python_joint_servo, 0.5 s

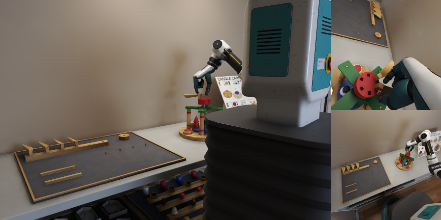R joints 38 36 93 64 -103 -34, 518 -359 1025, -5 -1 -100, 66 75 -4, 11, tips 15 28 125, 15 65 125, 7 43 72, -10 40 63, -22 40 56. Torso joints 377. Base. Camera -278 688 1205, 70 -69 -20, -70 -71 0
arm.servo_j([0.664, 0.635, 1.624, 1.110, -1.802, -0.591])
arm.gripper.move(0.011)
arm.move_thumb(0.015, 0.028, 0.125)
arm.move_index(0.015, 0.065, 0.125)
arm.move_middle(0.007, 0.043, 0.072)
arm.move_ring(-0.010, 0.040, 0.063)
arm.move_little(-0.022, 0.040, 0.056)
torso.move(0.377)
base.move(0.000, 0.000, 0.000)

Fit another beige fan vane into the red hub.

arm.servo_j([0.695, 0.637, 1.623, 1.116, -1.829, -0.578])
arm.gripper.move(0.012)
arm.move_middle(0.007, 0.043, 0.074)
arm.move_ring(-0.010, 0.040, 0.065)
arm.move_little(-0.021, 0.039, 0.059)
